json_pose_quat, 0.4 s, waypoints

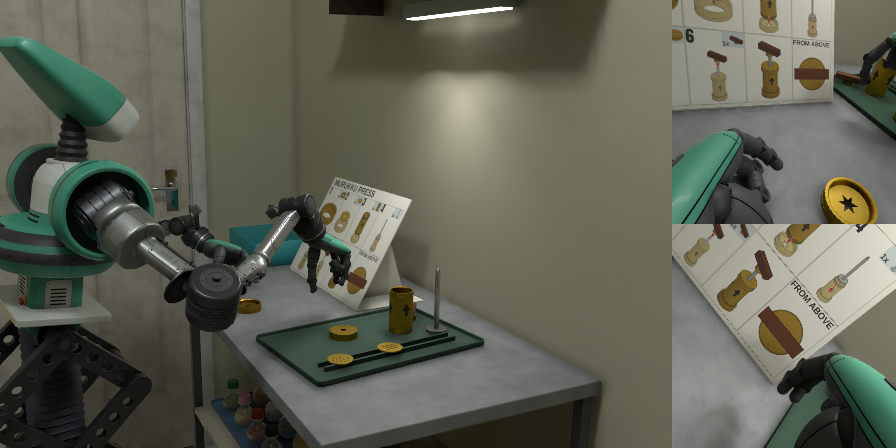R 525 -276 943, 0 0 -100, 98 20 0, 67, tips 15 6 124, 24 88 125, 6 88 125, -10 40 66, -21 39 59. L 432 -12 900, -15 -71 -69, -98 21 0, 53, tips 15 0 124, 15 -93 125, 6 -44 74, -10 -40 66, -21 -39 60. Base. Camera -368 -1594 1424, 56 80 -21, 82 -57 0
{"right": {"position": [0.525, -0.276, 0.943], "rotation": [0.001, -0.633, -0.774, -0.001], "gripper": 0.067, "thumb": [0.015, 0.006, 0.124], "index": [0.024, 0.088, 0.125], "middle": [0.006, 0.088, 0.125], "ring": [-0.010, 0.040, 0.066], "little": [-0.021, 0.039, 0.059]}, "left": {"position": [0.432, -0.012, 0.900], "rotation": [0.307, 0.575, -0.715, 0.250], "gripper": 0.053, "thumb": [0.015, 0.000, 0.124], "index": [0.015, -0.093, 0.125], "middle": [0.006, -0.044, 0.074], "ring": [-0.010, -0.040, 0.066], "little": [-0.021, -0.039, 0.060]}, "base": [0.000, 0.000, 0.000]}

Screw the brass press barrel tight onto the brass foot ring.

{"right": {"position": [0.607, -0.406, 0.980], "rotation": [0.000, -0.695, -0.719, 0.001], "ring": [-0.010, 0.041, 0.066]}, "left": {"position": [0.432, -0.012, 0.899], "index": [0.015, -0.094, 0.125]}}
